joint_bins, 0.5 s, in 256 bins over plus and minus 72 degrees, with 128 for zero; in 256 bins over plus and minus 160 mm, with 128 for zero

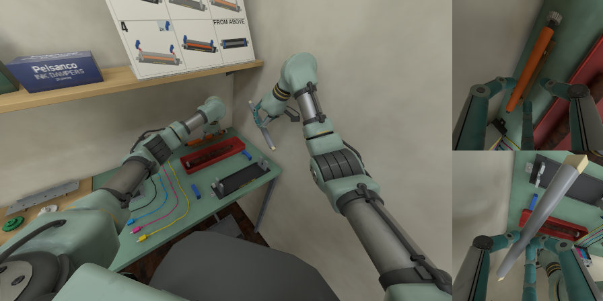R joints 76 -6 -27 62 91 -138 -34, 658 30 228, 26 31 -91, -59 80 10, 15, tips 0 -23 146, 6 10 142, -6 10 142. L joints 71 23 -59 62 69 -111 166, 720 295 80, 39 34 -85, 26 -93 -26, 46, tips 0 31 146, 27 -15 146, -27 -16 147. Torso joints 338. Base. Head 16 42. Camera 109 24 559, 71 20 -67, 27 -96 0

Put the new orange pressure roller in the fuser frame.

128 128 128 128 128 128 128 0 128 128 128 128 128 128 128 128 128 129 126 128 124 126 129 129 82 128 128 128 128 128 128 128 128 128 128 128 128 128 128 128
